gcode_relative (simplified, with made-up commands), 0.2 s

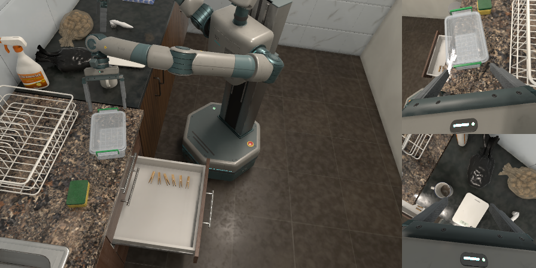R 563 -384 656, 20 -7 -98, -34 -94 0, 128. L 739 -43 494, 25 48 -84, 89 -47 0, 128. Camera 978 792 1424, -41 -43 -80, -78 62 7

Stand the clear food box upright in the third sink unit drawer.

T1 G91 G1 X0.3 Y0.5 Z0.0
T2 G91 G1 X5.8 Y11.2 Z-19.2
